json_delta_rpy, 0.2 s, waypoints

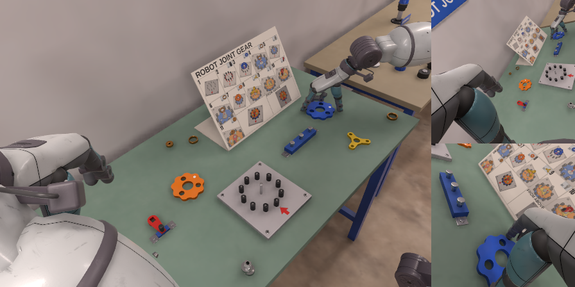R 635 -356 17, 0 1 -100, 90 44 0, 81, tips 22 -11 153, 22 126 154, 9 54 93. L 669 560 479, 0 0 -100, -61 79 0, 119, tips 21 14 152, 30 -130 154, 6 -130 154. Base. Camera 380 644 820, 45 -56 -70, -83 -55 -9

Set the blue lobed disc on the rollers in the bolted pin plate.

{"right": {"position": {"x": 0.3, "y": -0.1, "z": -1.4}, "rotation": {"roll": 0.0, "pitch": -0.2, "yaw": 0.1}, "grip": 0.67, "thumb": {"thumb_x": 0.0, "thumb_y": 1.1, "thumb_z": 0.1}, "index": {"index_x": 0.0, "index_y": -2.5, "index_z": 0.5}, "middle": {"middle_x": -0.8, "middle_y": 0.0, "middle_z": 0.2}}, "left": {"position": {"x": 0.0, "y": -0.1, "z": 0.0}, "thumb": {"thumb_x": -0.1, "thumb_y": 0.0, "thumb_z": 0.0}}, "base": {"forward": -0.2, "left": 0.0, "turn_left": 0.0}}
